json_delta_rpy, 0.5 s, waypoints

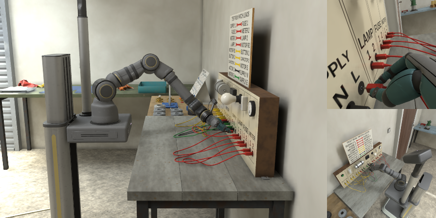R 653 -102 78, 83 -16 -54, -18 -98 1, 0, tips 13 32 104, 14 49 106, 5 34 54. Base. Camera 318 -1593 499, 2 98 -21, 100 -2 0

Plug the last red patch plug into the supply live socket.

{"arm": {"position": {"x": 18.2, "y": 3.2, "z": 0.1}, "rotation": {"roll": 0.0, "pitch": 0.0, "yaw": 0.1}, "thumb": {"thumb_x": 3.4, "thumb_y": 28.8, "thumb_z": -15.0}, "index": {"index_x": 5.1, "index_y": -27.6, "index_z": -15.1}, "middle": {"middle_x": -0.2, "middle_y": -0.3, "middle_z": 0.6}}, "base": {"forward": 0.0, "left": 0.2, "turn_left": 0.0}}
